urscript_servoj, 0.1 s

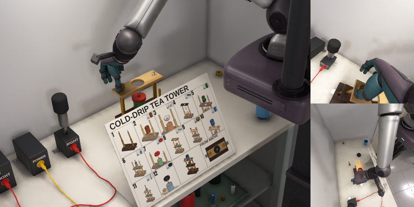R joints -3 64 39 99 69 -51 -57, 548 230 270, 0 0 -100, 98 -19 0, 54, tips 15 10 124, 24 79 125, 6 80 126, -10 41 65, -22 39 59. Torso joints 936. Base. Camera -546 1045 1170, 60 -55 -59, -70 -71 -5
servoj([-0.0469, 1.1254, 0.6856, 1.7266, 1.1971, -0.8984, -0.9895])
rq_move(111)
set_thumb([0.015, 0.010, 0.124])
set_index([0.024, 0.079, 0.125])
set_middle([0.006, 0.080, 0.126])
set_ring([-0.010, 0.041, 0.065])
set_little([-0.022, 0.039, 0.059])
set_torso([0.936])
set_base([0.000, 0.000, 0.0000])

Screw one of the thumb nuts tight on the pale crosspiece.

servoj([-0.0152, 1.1281, 0.6697, 1.6921, 1.1992, -0.8584, -1.0338])
rq_move(123)
set_thumb([0.015, 0.015, 0.124])
set_index([0.024, 0.080, 0.125])
set_ring([-0.010, 0.040, 0.065])
set_little([-0.022, 0.039, 0.060])
set_base([0.000, 0.000, -0.0002])
